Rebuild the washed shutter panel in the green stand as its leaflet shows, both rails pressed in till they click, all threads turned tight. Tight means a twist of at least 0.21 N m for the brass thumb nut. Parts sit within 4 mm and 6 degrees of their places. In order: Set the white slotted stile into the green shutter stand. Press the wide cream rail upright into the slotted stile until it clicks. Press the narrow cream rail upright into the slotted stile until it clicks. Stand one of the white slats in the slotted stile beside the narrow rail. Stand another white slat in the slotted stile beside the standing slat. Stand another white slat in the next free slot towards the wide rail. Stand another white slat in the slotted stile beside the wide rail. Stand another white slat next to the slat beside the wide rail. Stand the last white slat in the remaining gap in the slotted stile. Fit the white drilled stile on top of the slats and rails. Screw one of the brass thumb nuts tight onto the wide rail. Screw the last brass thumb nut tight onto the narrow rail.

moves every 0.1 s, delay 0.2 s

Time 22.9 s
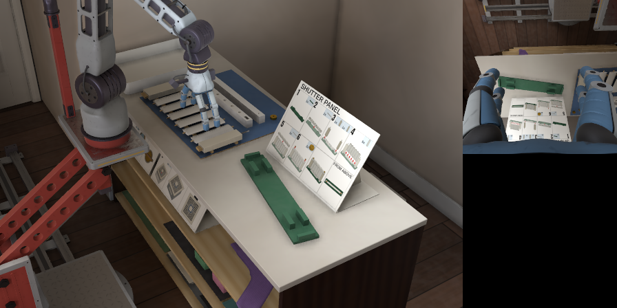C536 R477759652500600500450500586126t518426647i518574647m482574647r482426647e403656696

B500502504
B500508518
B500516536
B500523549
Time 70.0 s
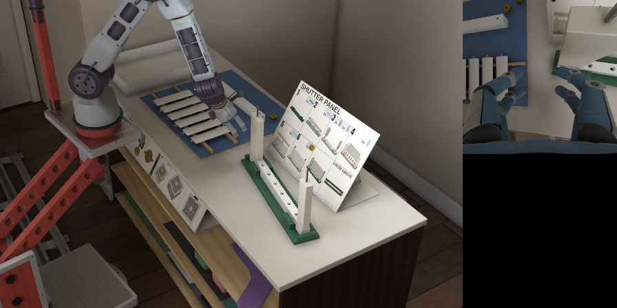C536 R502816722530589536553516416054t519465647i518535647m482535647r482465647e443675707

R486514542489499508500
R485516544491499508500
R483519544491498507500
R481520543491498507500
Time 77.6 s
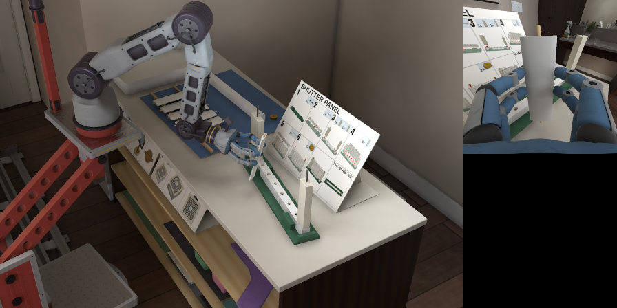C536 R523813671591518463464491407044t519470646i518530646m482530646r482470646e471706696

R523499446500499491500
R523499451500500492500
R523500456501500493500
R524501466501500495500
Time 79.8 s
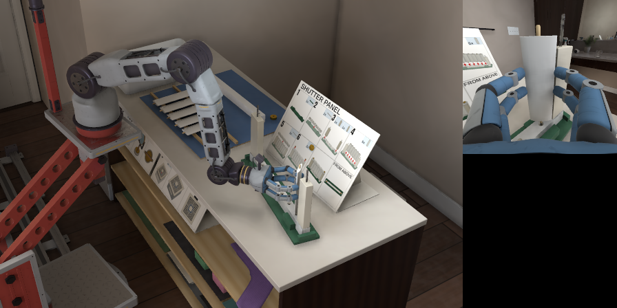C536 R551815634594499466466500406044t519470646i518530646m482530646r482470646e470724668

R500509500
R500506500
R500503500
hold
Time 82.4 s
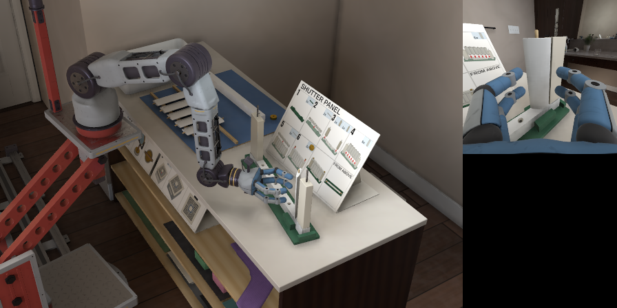C536 R541819636594500466466500406053t519465647i518534646m482535647r482465647e469725665

R476495547500494512500
R479495554500493514500
R479495559500492517500
R479496560500491519500
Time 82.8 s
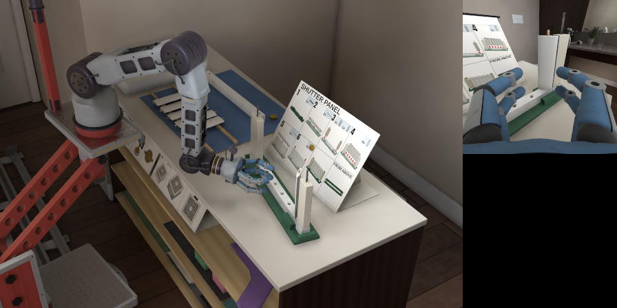C536 R527817648595512471471496404053t519465647i518534646m482535647r482465647e466715668

R479495560500491520500
R479495558499491521500
R480496556499491522500
R482497554499491522500
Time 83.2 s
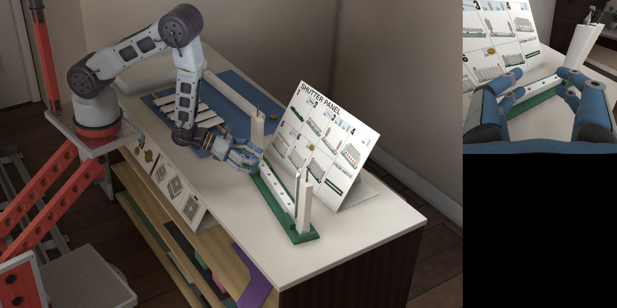C536 R519816672592535481484490402053t519465647i518534646m482535647r482465647e463699684

R484498553500491522500
R485499554500491521500
R485499558501491519500
R483499563502490517500
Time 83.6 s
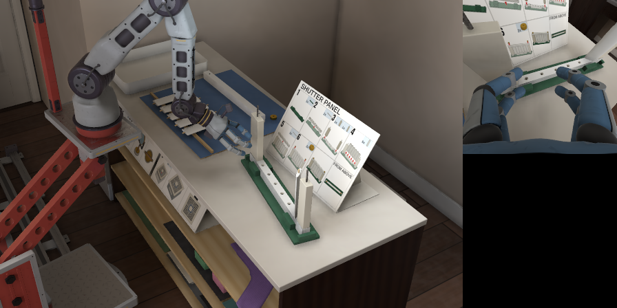C536 R511816695579560491499486401053t519465647i518534646m482535647r482465647e453683702

R479500565502490516500
R475503564502490516500
R470508563502490516500
R466512560501490517500
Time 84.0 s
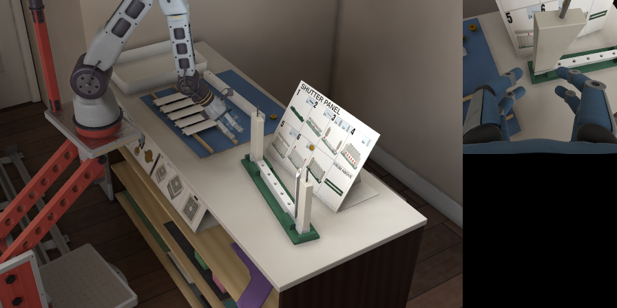C536 R504816720563578501515489402053t519465647i518534646m482535647r482465647e444675719

R466514559500490518500
R469513559500490518500
R471513559498489518500
R472514559497489517500
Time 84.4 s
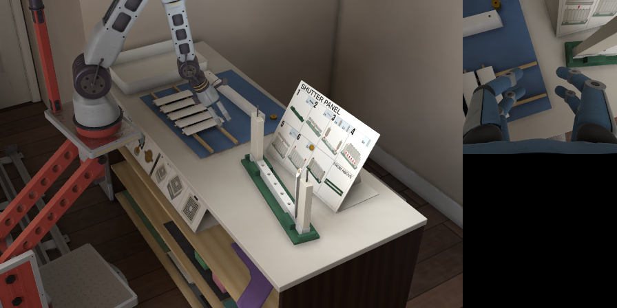C536 R490820745543590509530495405053t519465647i518534646m482535647r482465647e439673732

R474514557496490516500
R476514554494491514500
R478515549493491512500
R480517543494493510500
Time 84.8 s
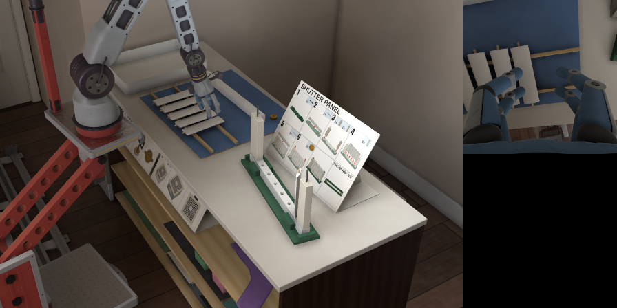C536 R478826768519598510544501410053t519465647i518534646m482535647r482465647e438676746

R485519531495495509500
R489520522496497507500
R494519511497498504500
R497515505
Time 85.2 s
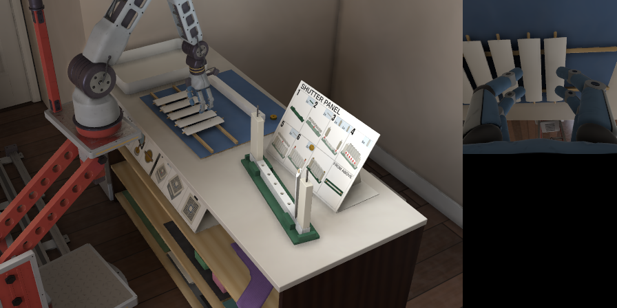C536 R469833785504600502553500415053t519465647i518534646m482535647r482465647e438683761

R500510501
R500505500501500500500
R500502500
hold
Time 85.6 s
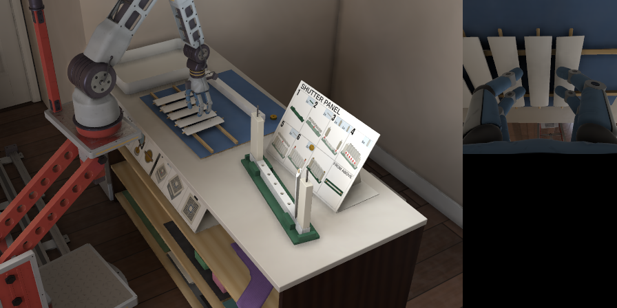C536 R468839788500600499555499416053t519465647i518534646m482535647r482465647e441688766

hold
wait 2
R500505500500501500500
R500510501
R499518501500501500500
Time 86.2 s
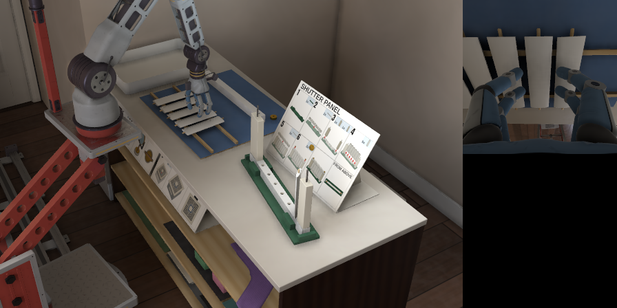C536 R468839788500600500555500416053t519465647i518534646m482535647r482465647e442688766

R499521501500501500500
R499519501
R500511501
R500505500i500502501
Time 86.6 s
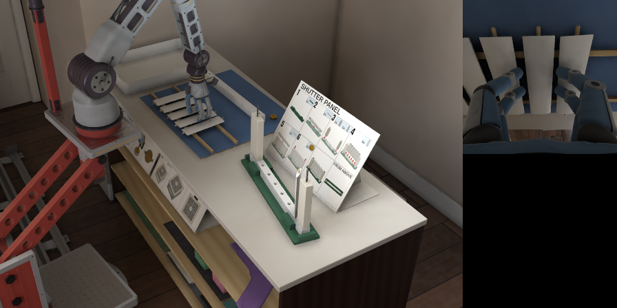C536 R468845788500600500553500415053t519465647i518534646m482535647r482465647e445693769

Ri500503501
hold
hold
hold
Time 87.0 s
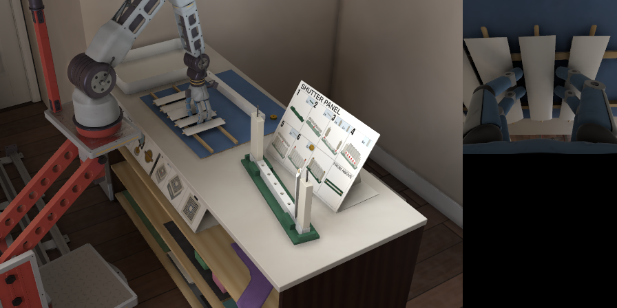C536 R467848788500600500553500415053t519465647i518534647m482534646r482466646e446695771

hold
hold
hold
Rt500503500i500496500m500497500r500503500
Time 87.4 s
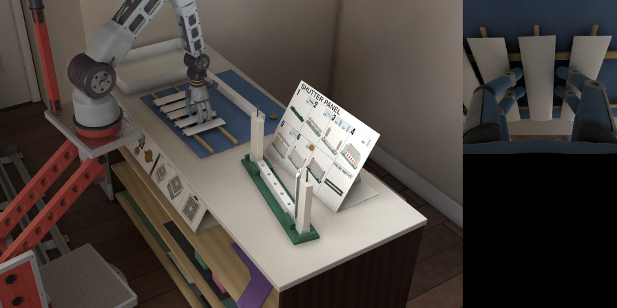C536 R467848788500600500553500415053t519465647i518535647m482534646r482465647e446695771

Rt500505500i500495500m500495500r500505500
Rt500505500i500495500
Rt500501500i500498500m500498500r500502500
Rt500504499i500493499m500493499r500507499
Rt500507499i500489498m500489498r500510498
Rm500490498
hold
Rt500506498
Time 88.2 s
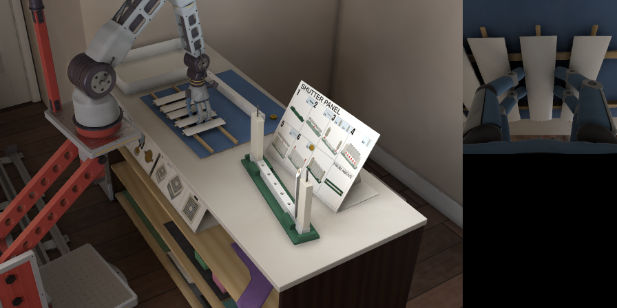C536 R467848789500600500553500415045t519469647i518530647m482530647r482469647e446695771

hold
hold
R500499500
R500496500
R501490499
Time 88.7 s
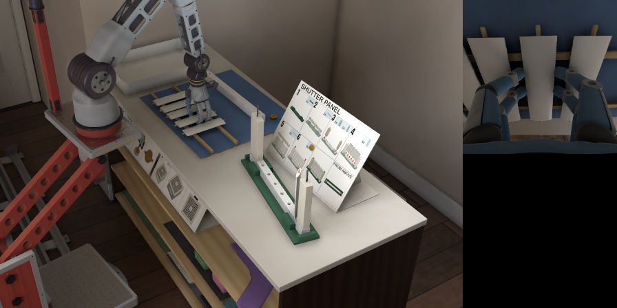C536 R467848788500600500553500415044t519469646i518530647m482530647r482469646e446695771

R502484497501500499500
R506479490504500498500
R510477482506501497500
R516477472507501496500
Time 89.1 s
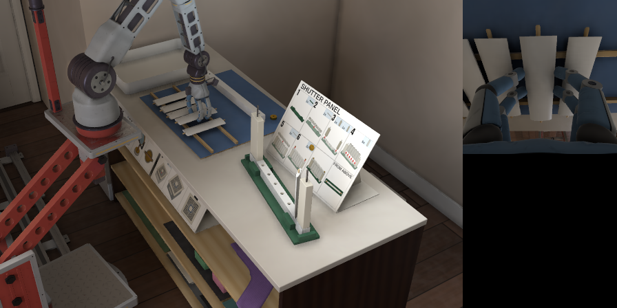C536 R468844788501600501553500415044t519469646i518530647m482530647r482469646e444692769

R519479466507501495500
R522481459506501495500
R523482455504501494500
R521484456504501495500
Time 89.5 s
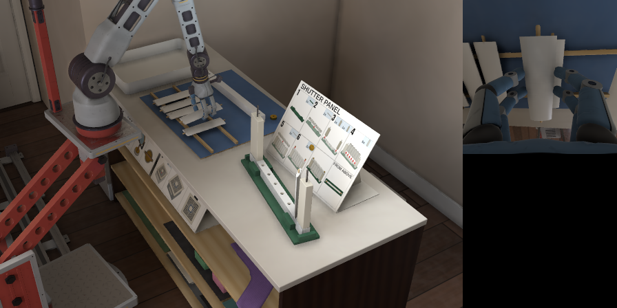C536 R475835776507599511552505415044t519469646i518530647m482530647r482469646e444684756

R518486459504501496500
R517488463505500497500
R515489466506499497500
R514489468508499496500
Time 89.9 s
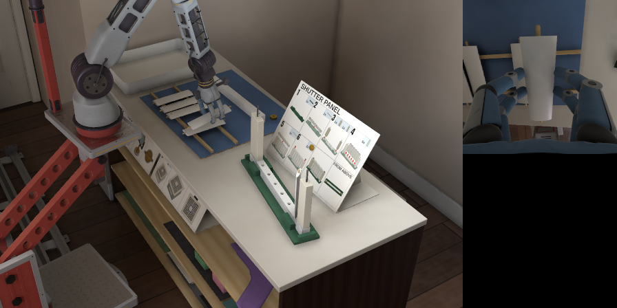C536 R483828759513598516551507414044t519469646i518530647m482530647r482469646e444678740

R513489467511500495500
R514489465513500492500
R513490469512499490500
R510491476509499490500
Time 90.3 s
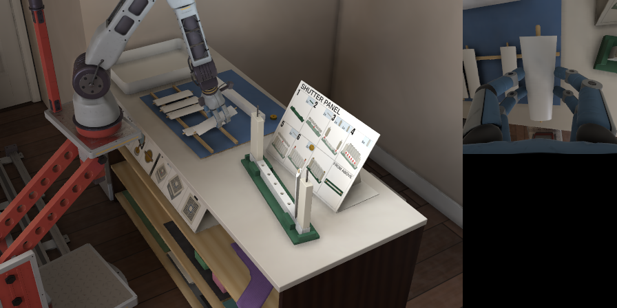C536 R489824746519594529552515416044t519469646i518530647m482530647r482469646e445676726

R508492482507500491500
R507493482506501491500
R507493479507501489500
R506492473508501485500
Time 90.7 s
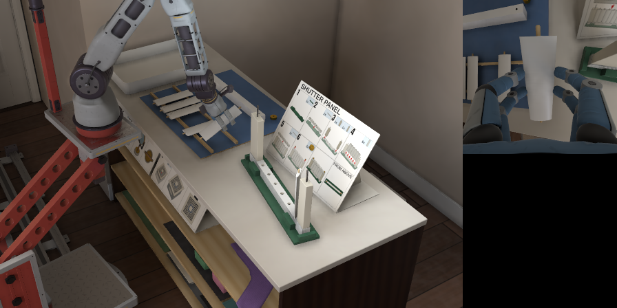C536 R493820737531586540554519418044t519469646i518530647m482530647r482469646e445676714

R505492467508503482500
R504492464507505481500
R504494462505507481500
R507494460504508481500
